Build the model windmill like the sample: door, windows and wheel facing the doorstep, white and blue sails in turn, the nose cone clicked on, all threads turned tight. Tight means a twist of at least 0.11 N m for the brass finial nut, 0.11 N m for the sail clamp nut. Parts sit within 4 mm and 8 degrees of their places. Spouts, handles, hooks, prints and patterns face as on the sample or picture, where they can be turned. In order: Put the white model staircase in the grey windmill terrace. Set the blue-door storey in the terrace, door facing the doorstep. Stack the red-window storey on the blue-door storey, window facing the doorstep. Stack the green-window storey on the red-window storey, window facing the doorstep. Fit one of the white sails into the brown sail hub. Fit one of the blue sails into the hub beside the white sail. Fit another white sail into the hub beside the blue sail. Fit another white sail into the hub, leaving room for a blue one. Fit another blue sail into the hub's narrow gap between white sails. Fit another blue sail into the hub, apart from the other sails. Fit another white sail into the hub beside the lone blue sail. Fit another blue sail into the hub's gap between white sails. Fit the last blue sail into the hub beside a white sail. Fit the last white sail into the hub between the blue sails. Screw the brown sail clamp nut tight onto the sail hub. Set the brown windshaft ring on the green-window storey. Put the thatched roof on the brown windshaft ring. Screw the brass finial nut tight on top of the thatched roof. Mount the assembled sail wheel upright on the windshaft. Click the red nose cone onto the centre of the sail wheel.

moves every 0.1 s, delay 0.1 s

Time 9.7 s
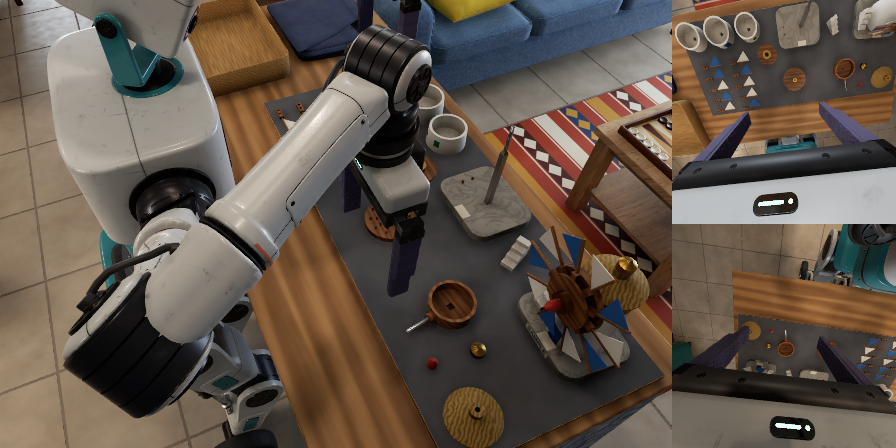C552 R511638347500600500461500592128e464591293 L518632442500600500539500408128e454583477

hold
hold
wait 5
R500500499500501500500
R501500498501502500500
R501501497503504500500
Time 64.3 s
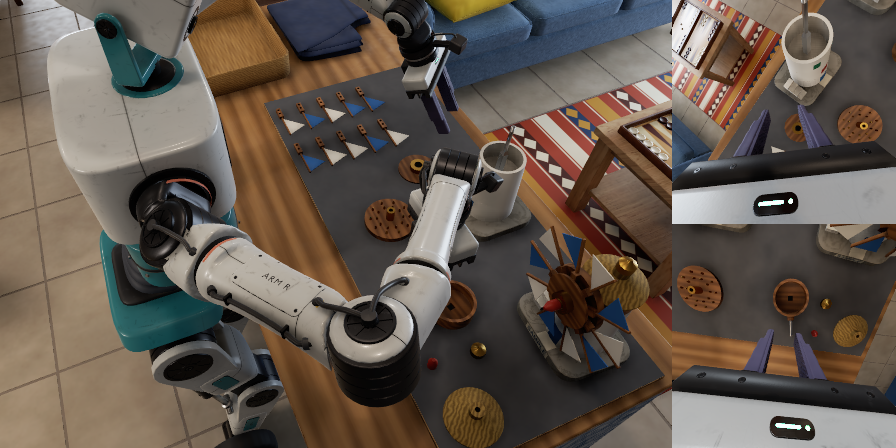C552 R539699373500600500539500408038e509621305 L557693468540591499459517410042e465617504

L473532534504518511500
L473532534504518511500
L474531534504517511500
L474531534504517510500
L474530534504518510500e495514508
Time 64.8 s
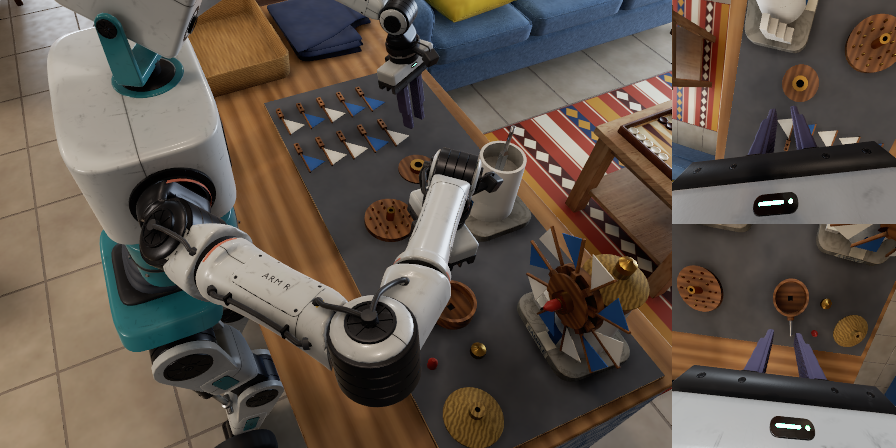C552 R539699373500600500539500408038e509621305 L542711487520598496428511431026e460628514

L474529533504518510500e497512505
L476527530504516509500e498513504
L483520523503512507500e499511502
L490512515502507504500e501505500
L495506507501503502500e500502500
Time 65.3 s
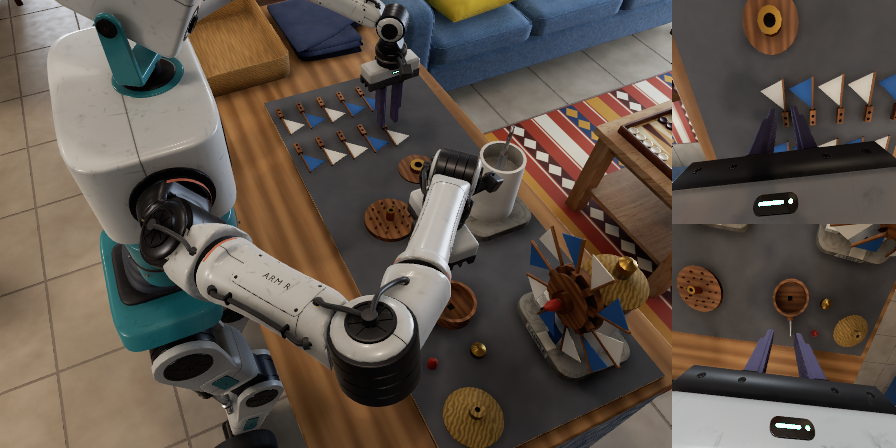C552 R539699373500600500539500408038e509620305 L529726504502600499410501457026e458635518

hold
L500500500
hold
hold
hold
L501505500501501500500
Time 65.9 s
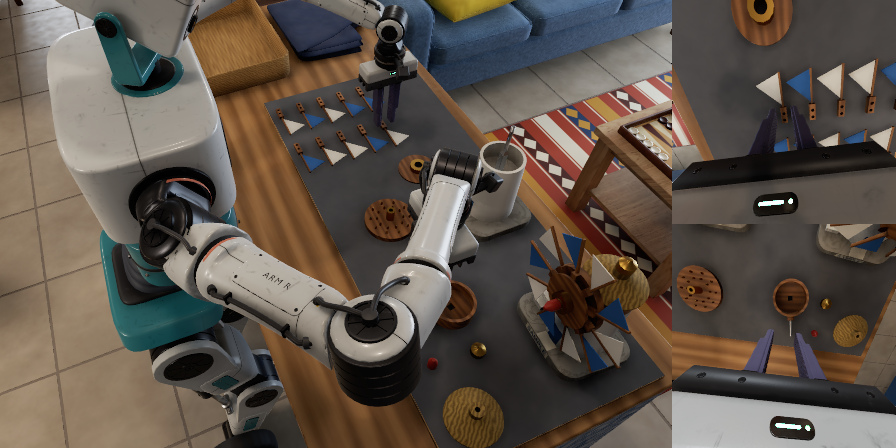C552 R539699373500600500539500408038e509620305 L528728506500600500409500459026e458636518

L501510500501502500500
L500511500500502500500
L500510500
L500506500
hold
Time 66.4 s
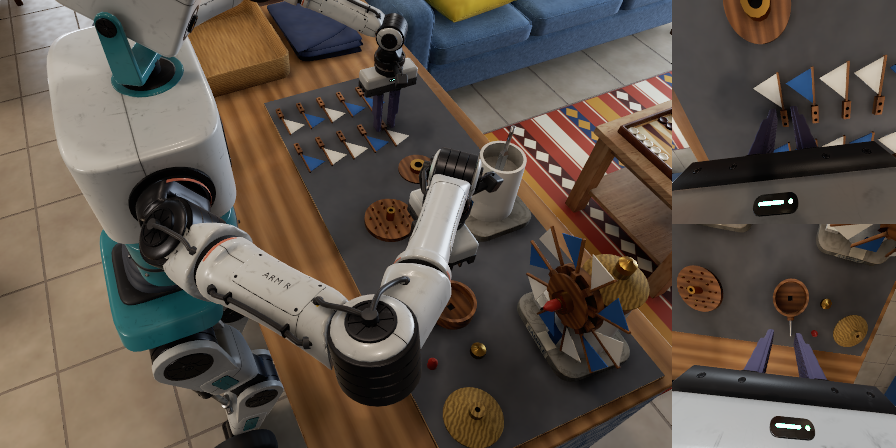C552 R539699373500600500539500408038e509620305 L528732506500600500408500461026e459638517

hold
L500500500500500500474
hold
hold
hold
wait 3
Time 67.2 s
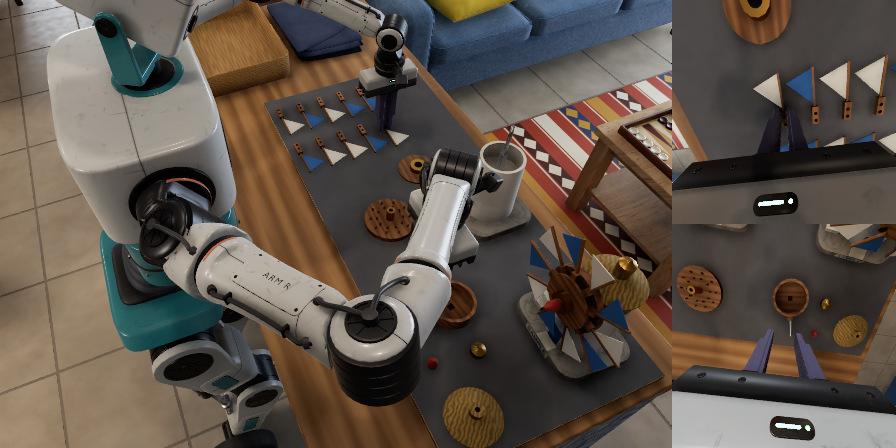C552 R539699373500600500539500408038e509620305 L528732506500600500408500461011e459639517

hold
L500493498500502500500
L499485494500506500500
L497482478500519500500
L494484461500533500500e502487497
L492489452500541500500e505489494
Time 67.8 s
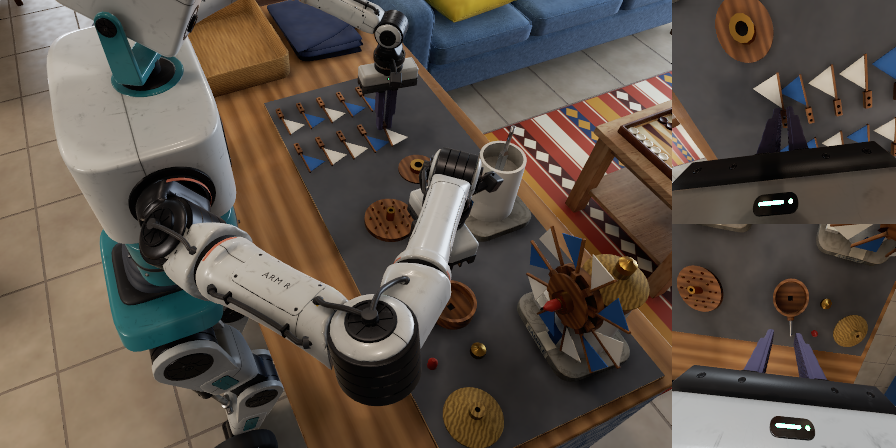C552 R539699373500600500539500408038e509620305 L527726499500600500402500482011e458636517

L491494449500544501500e508494491
L492498448500545501500e510496488
L492500447499545500500e512498486
L492500447499545500500
L492499448500546500500
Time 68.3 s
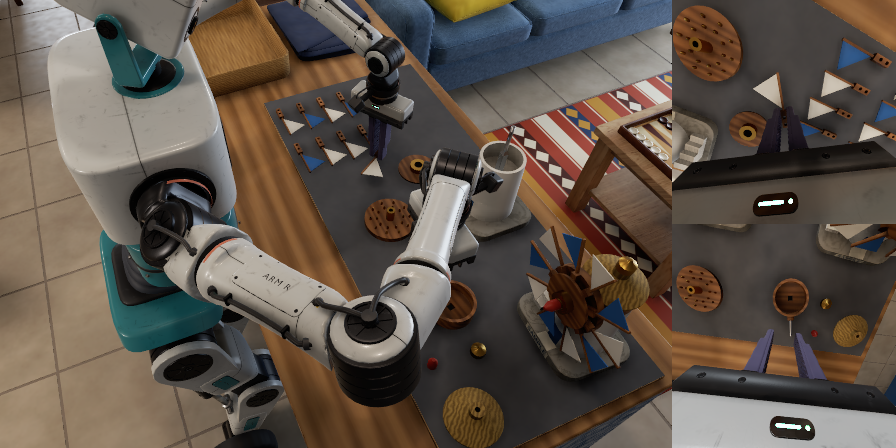C552 R539699373500600500539500408038e509621305 L522724470500600500422500563011e463632512

L491500448500545501500
L492501448499545501500e517502475
L492503450499544500500e516501474
L492504454499540499500
L494504465500530500500
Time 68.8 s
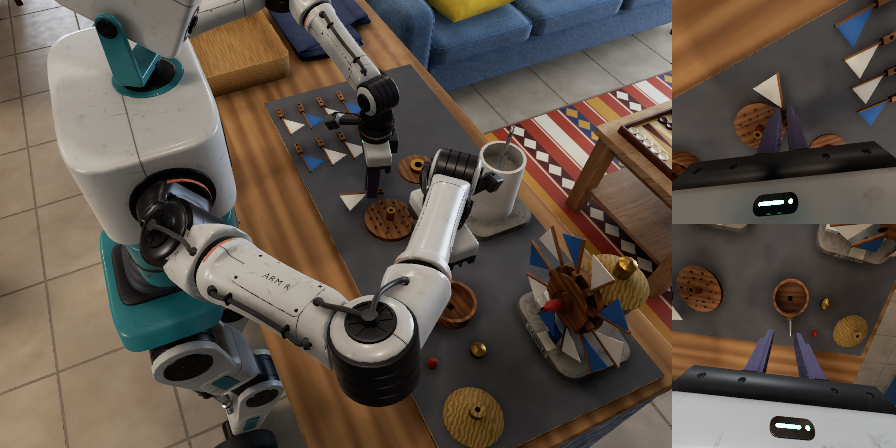C552 R539699373500600500539500408038e509621305 L517725442500600500498500600011e472633499

L497504478500519500500
L499502490499509500500
hold
L500500500
hold
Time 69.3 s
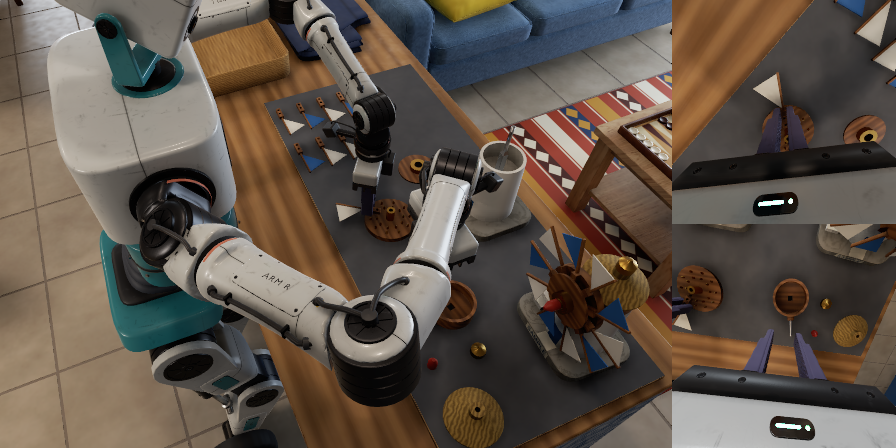C552 R539699373500600500539500408038e509621305 L516726433500600500523500597011e475635492

hold
hold
L501500504500509500500
L503500508500518500500
L504500509500520500500
L503500508500518500500e498498504
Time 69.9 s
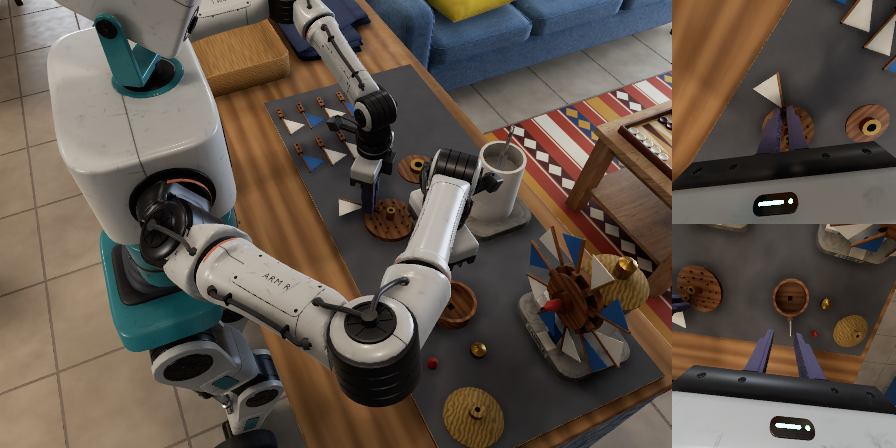C552 R539699373500600500539500408038e509621305 L517726435500600500539500592011e475636493

L502500505500511500500
L501500502
hold
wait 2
L500503500501501500500
L500507501
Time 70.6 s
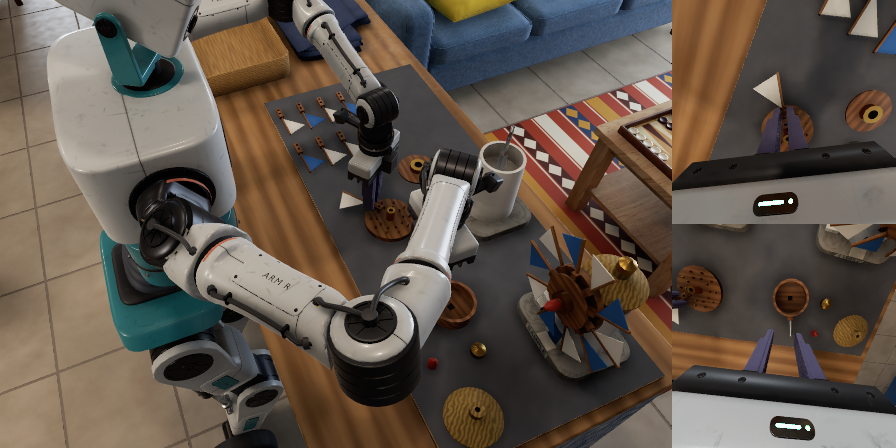C552 R539699373500600500539500408038e509620305 L517726437500600500552500586011e474636494

L500509501
L500508500
L500505500
hold
hold
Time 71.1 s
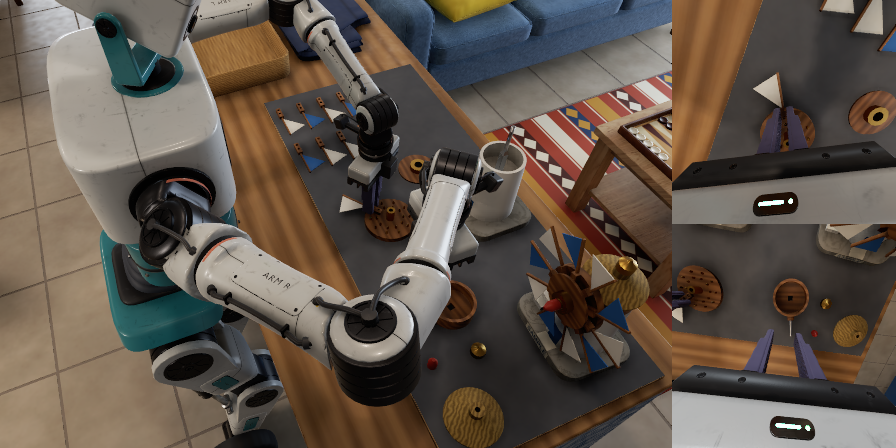C552 R539699373500600500539500408038e509620305 L517729437500600500552500585011e474638494

L500501500500500500510
L500501500500500500503
L500497500
L500491500
L500486508500491499500
L499485521500476499500
L498489531499465500512e488489521
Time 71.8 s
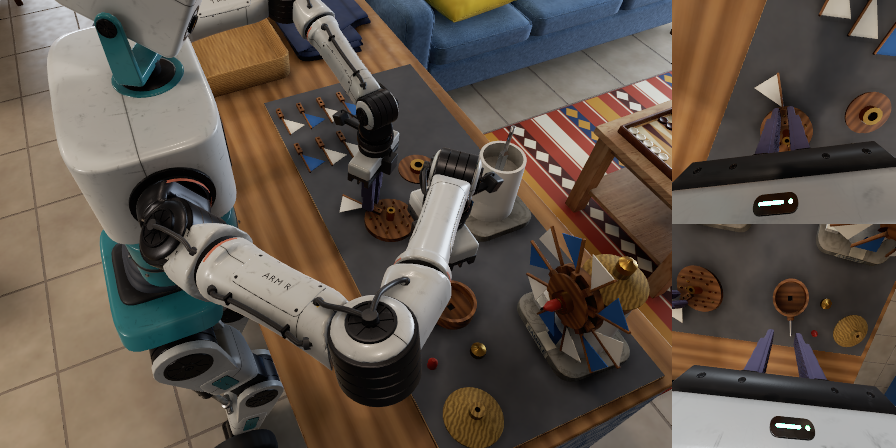C552 R539699373500600500539500408038e509620305 L517726439500600501547499588014e474636495

L498495537499458500500e485491524
L498499539500455500500e484493523
L498500541500454501500
L498500540500454501500
L498500540500454500500e483497520
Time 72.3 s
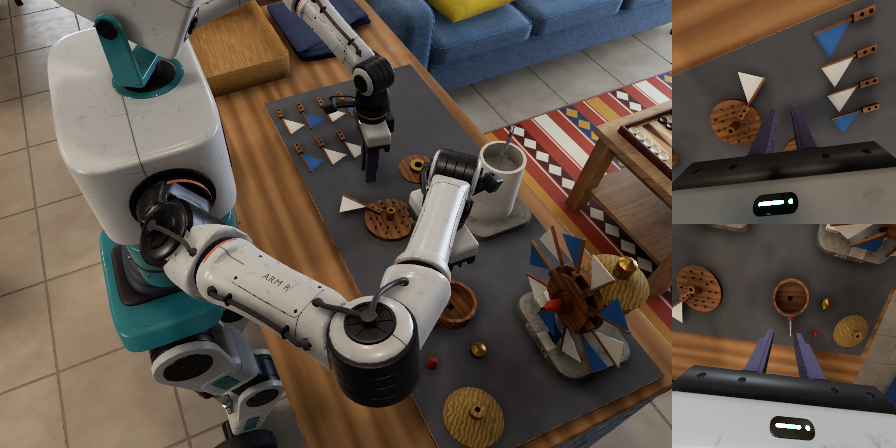C552 R539699373500600500539500408038e509621305 L517723459500600500470500595026e465632509

L498500540500454500500e483495518
L498500540500454500500e484496516
L498502540501454500500e484499515
L498504540501454500500e484500514
L498506539500455501500e487501511
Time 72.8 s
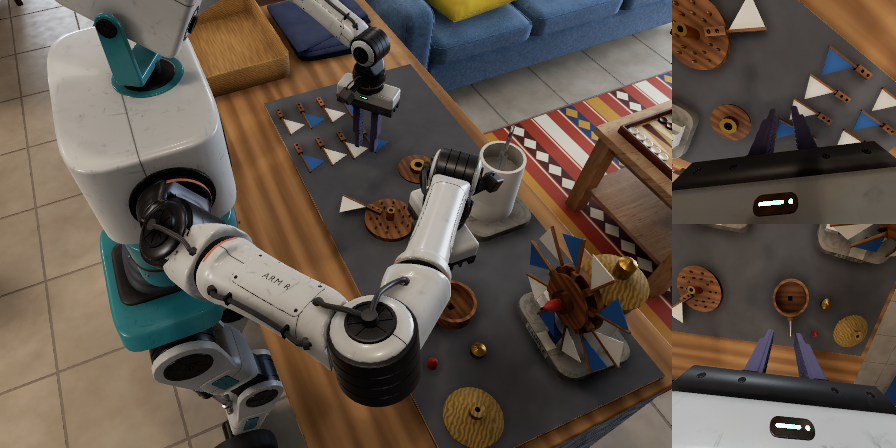C552 R539699373500600500539500408038e509621305 L516723481501600500407501536026e456630519

L498508537500457501500e488504510
L499508531500464500500e490503508
L499507521500476500500
L500504511501487500500
L499502504501495500500
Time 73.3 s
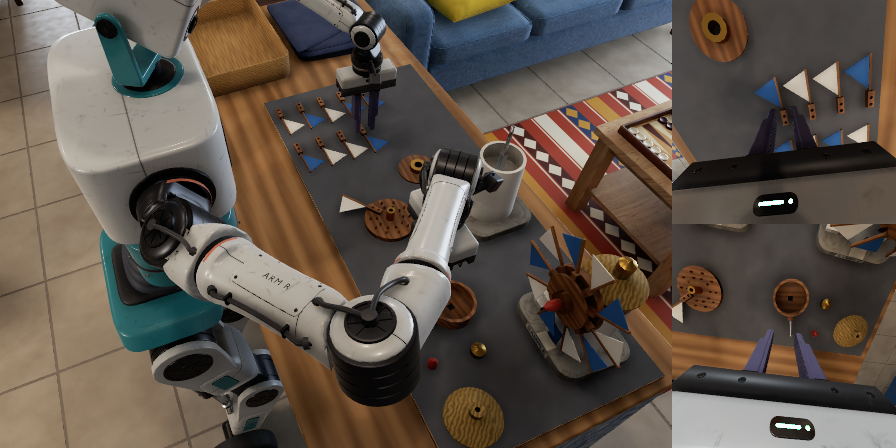C552 R539699373500600500539500408038e509621305 L515727499500600499406500466026e450632524

hold
hold
hold
hold
L500505500500500500500
L500510500500499500500
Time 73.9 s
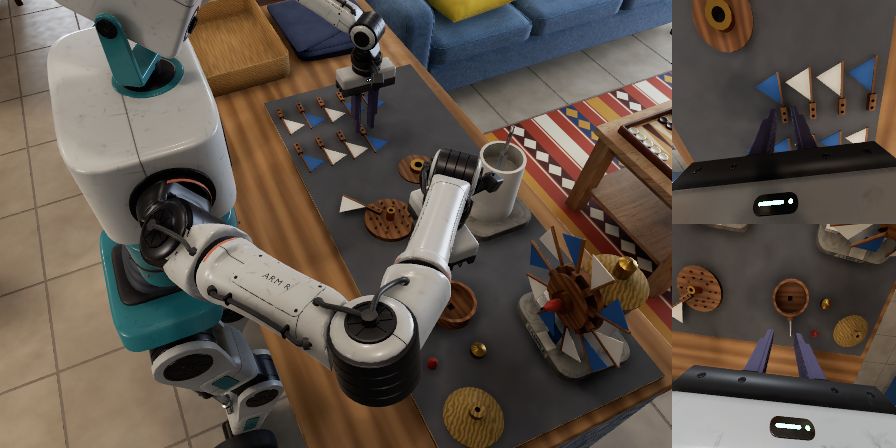C552 R539699373500600500539500408038e509621305 L515728500500600500408500462026e449632524

L500512500
L501510500
L500506500
hold
hold
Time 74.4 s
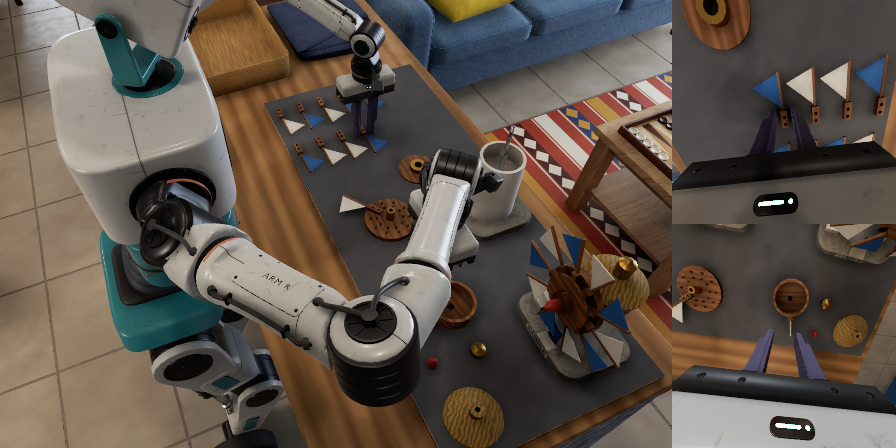C552 R539699373500600500539500408038e509621305 L515733501500600500408500461026e450635524

L500500500500500500474
hold
hold
hold
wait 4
L500493498500501500500
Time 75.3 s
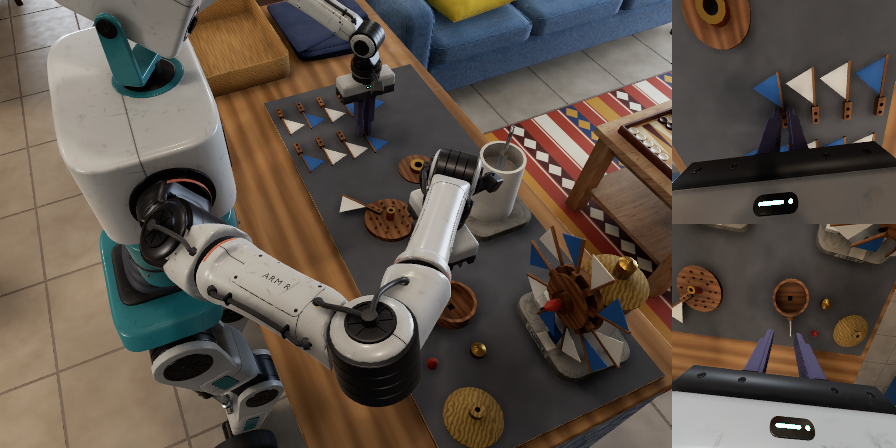C552 R539699373500600500539500408038e509621305 L515733501500600500408500461011e450635524

L500486494500504500500
L501483480500516500500
L501484463500529500500e510490491
L501488453500536501500e517491485
L501494450500538501500e519496483
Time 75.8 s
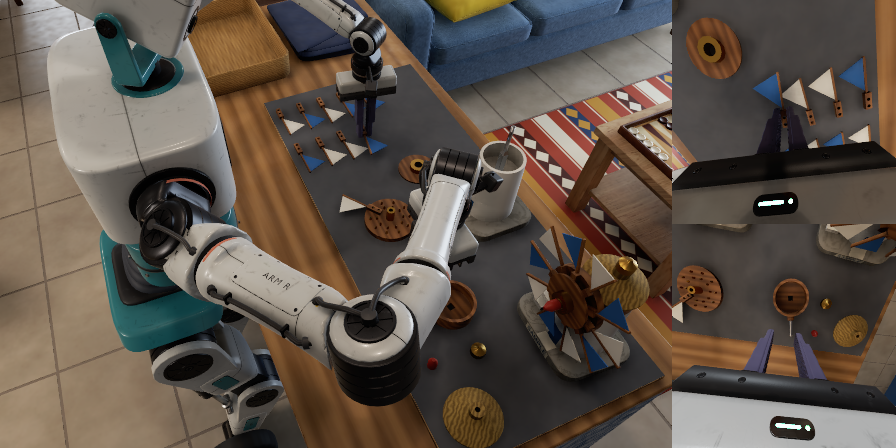C552 R539699373500600500539500408038e509621305 L515726491500600500401501485011e452631522

L501498449499539500500e520499481
L501499449499539500500
L502500449500539500500
L501501449500539500500
L501500449499539500500e521503472
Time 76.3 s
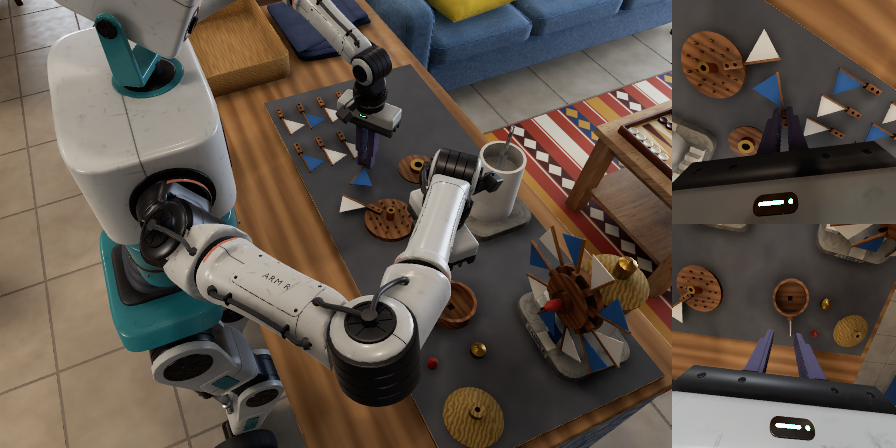C552 R539699373500600500539500408038e509621305 L515724463500600501418499557011e464631510

L502500449499539499500e520502470
L501502451499538499500e518504470
L500504455499535500500
L501504466499526500500
L501504479500516500500
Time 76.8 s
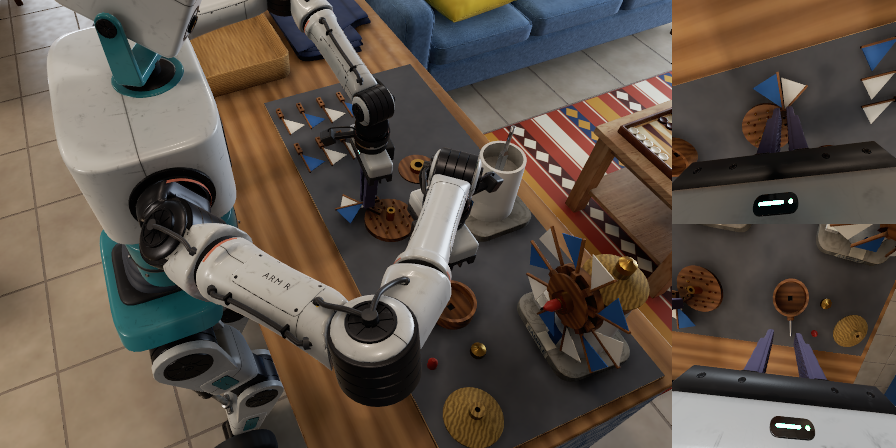C552 R539699373500600500539500408038e509620305 L515725435500600500477500597011e474633493

L500502491500507500500
hold
hold
hold
hold
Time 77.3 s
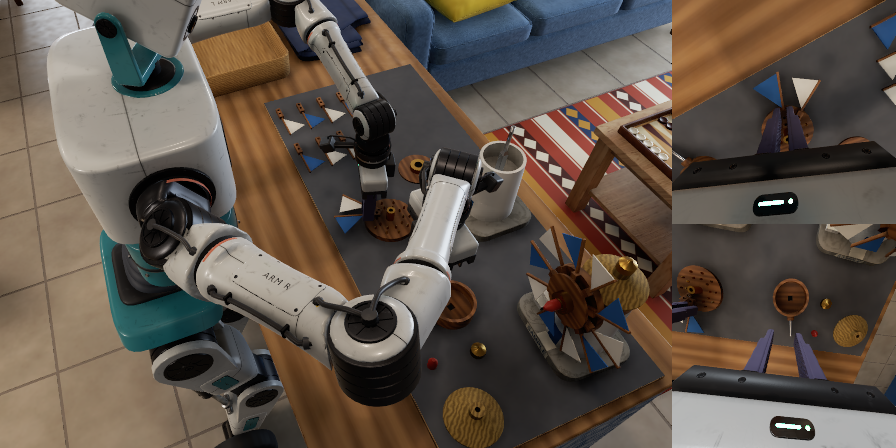C552 R539699373500600500539500408038e509620305 L515726430500600500492500600011e476635489

L501504501500500499500
L501508501
L500509500
L500508500
L500505500
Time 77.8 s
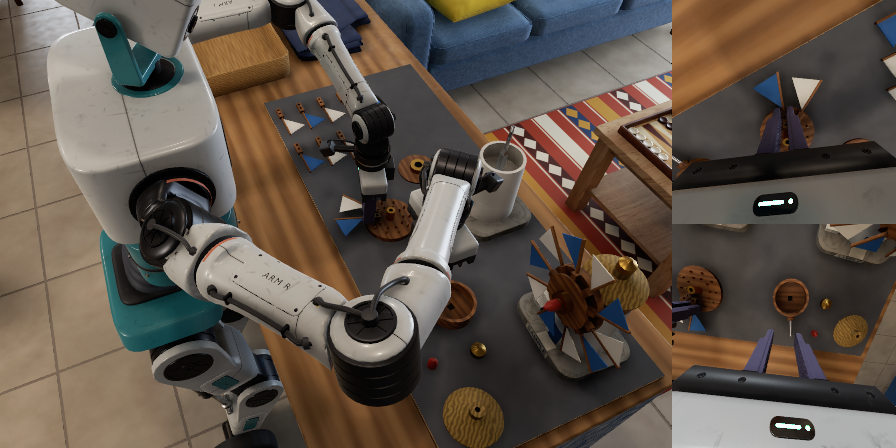C552 R539699373500600500539500408038e509620305 L516729430500600500492500600011e476637489

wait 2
L500501500500500500510
L500501500500500500503
L500497500
L500491500
L499486509500493500500
L495485524500480500500e490485520
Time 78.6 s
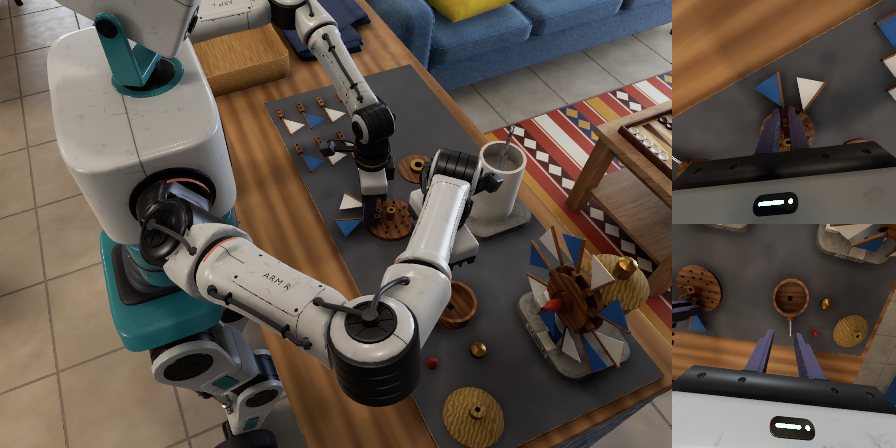C552 R539699373500600500539500408038e509621305 L516728430501600500492500600014e476636489

L491488536500469500512e484484530
L489494544500463500500e481489533
L489498548500460501500e478493534
L489500549500459501500e475495534
L488500548500459501500e473494532
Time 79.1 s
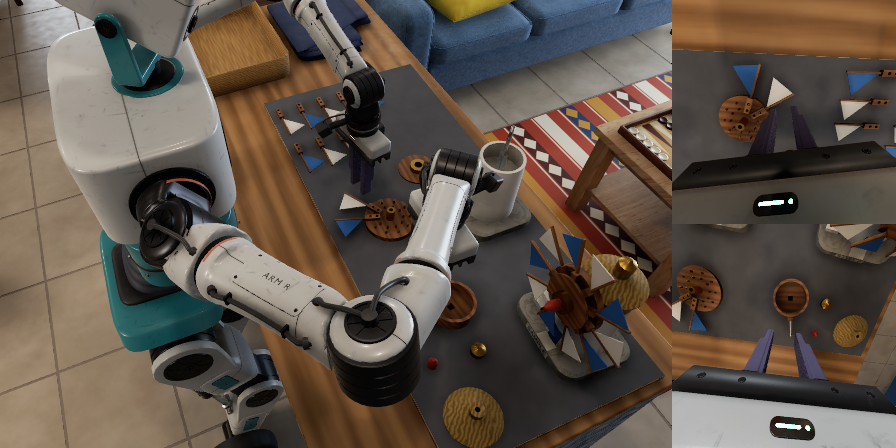C552 R539699373500600500539500408038e509621305 L512723450501600500438500578026e467630506

L488500548500459500500e472496530
L489501548500459500500e472497527
L489503548500459501500e472498524
L489506547500460501500e474500520
L489509545501462501500
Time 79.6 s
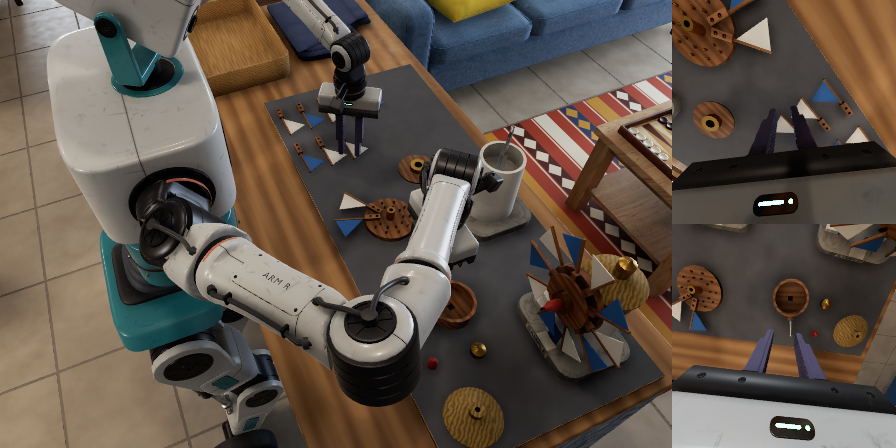C552 R539699373500600500539500408038e509620305 L505723477500600499400501510026e451628522

L491509536501469500500
L494508524500480500500
L497505513500489500500
hold
hold
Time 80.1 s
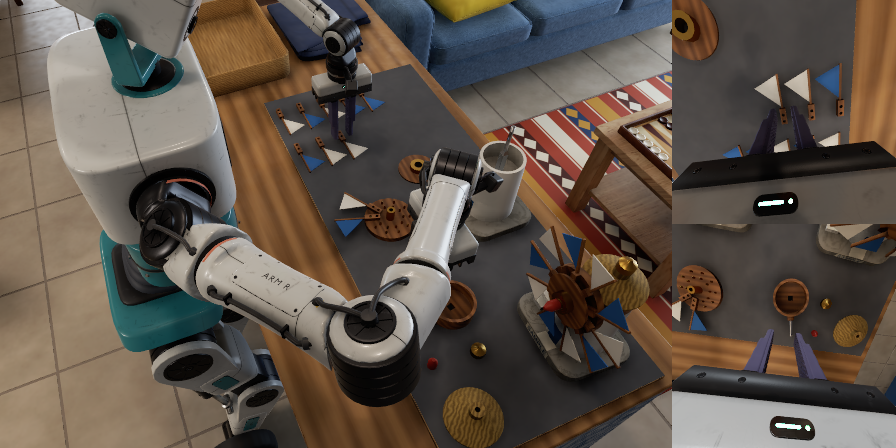C552 R539699373500600500539500408038e509621305 L501728494500600499408500461026e442630529

hold
hold
hold
L501505501
L502509501501501501500
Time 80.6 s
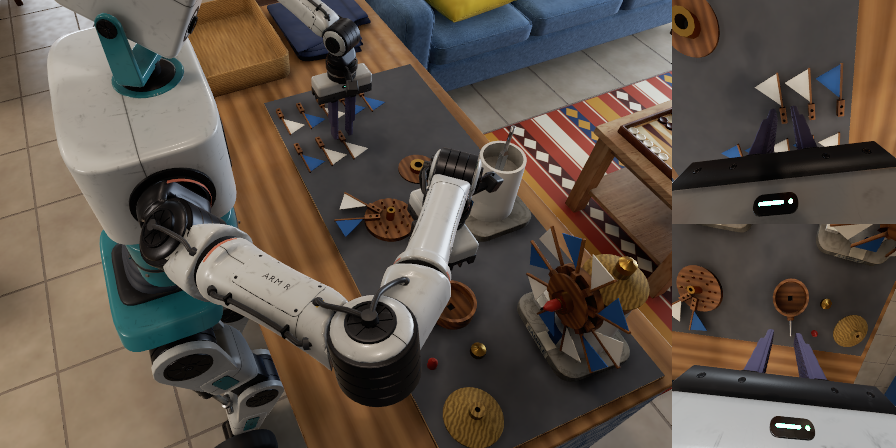C552 R539699373500600500539500408038e509621305 L502728495500600500408500461026e442630529

L501511501
L500511500
L500506500
hold
hold
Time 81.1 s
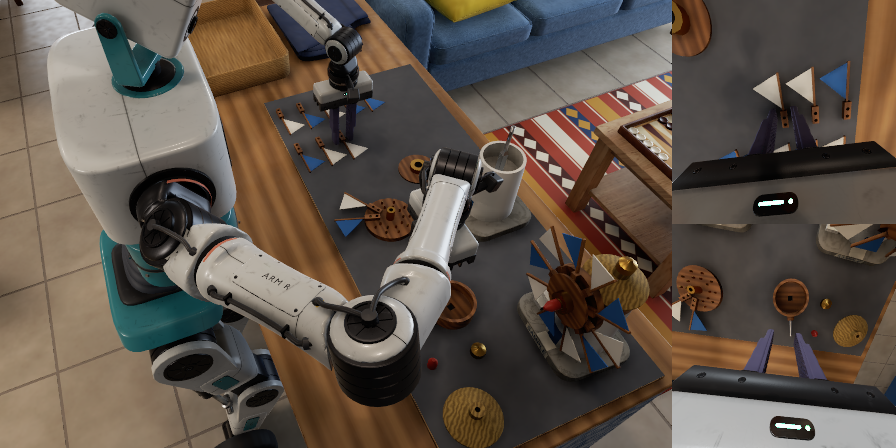C552 R539699373500600500539500408038e509621305 L502732495499600501408500461026e444632528

L500500500500500500474
hold
hold
hold
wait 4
L501493498500501500500
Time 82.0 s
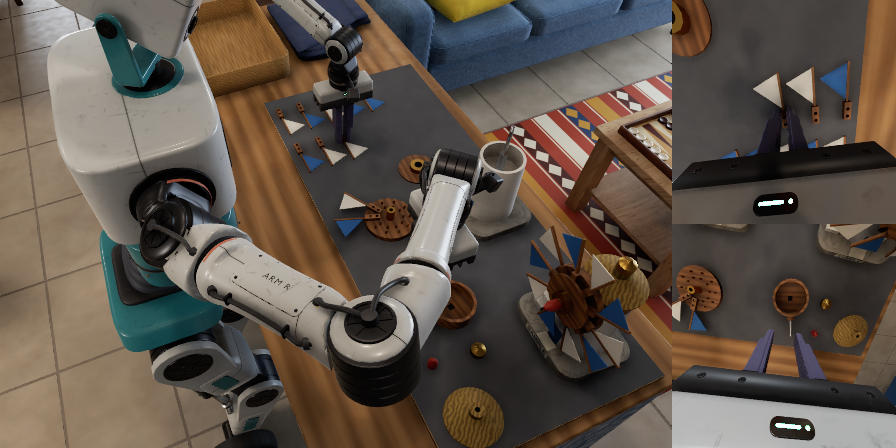C552 R539699373500600500539500408038e509621305 L502732495499600501408500461011e444632528

L502486494500504500500
L505483478500511500500e509489493
L509484462500519500500e522489484
L512488452500524500500e528494479
L513493449499525500500e529499477
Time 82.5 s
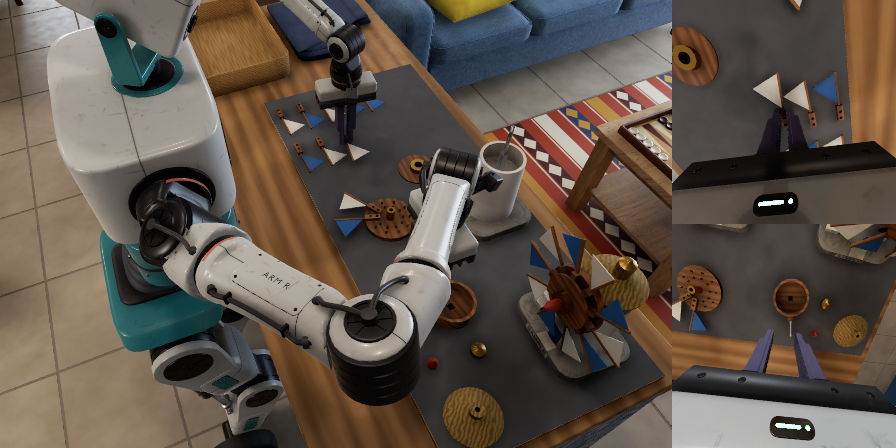C552 R539699373500600500539500408038e509620305 L504726485500600501403500477011e448628525

L512498449499526500500e530500473
L513500449499526500500
L513500448500525500500
L513500448500525499500
L513500448499526499500e524504465
